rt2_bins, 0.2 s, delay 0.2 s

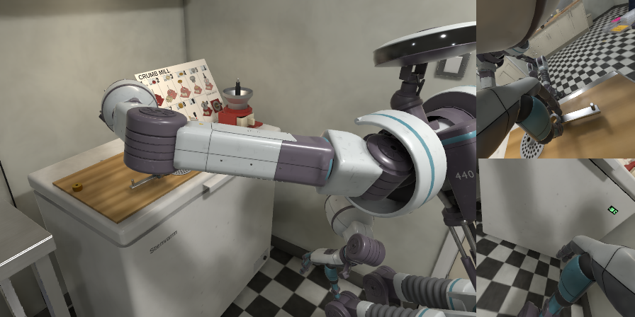R 250 132 521, 0 0 -100, 100 8 0, 119, tips 21 -14 152, 30 130 154, 6 130 155. L 649 516 903, 0 0 -100, 92 40 0, 18, tips 22 -37 152, 33 -72 154, 9 -78 154. Base. Camera -236 824 1428, 72 -51 -47, -57 -82 1

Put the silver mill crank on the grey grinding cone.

0 128 128 128 128 128 128 0 128 128 128 128 128 128 128 128 128 144 99 147 127 128 166 249 128 128 128 128 128 128 128 128 128 128 128 128
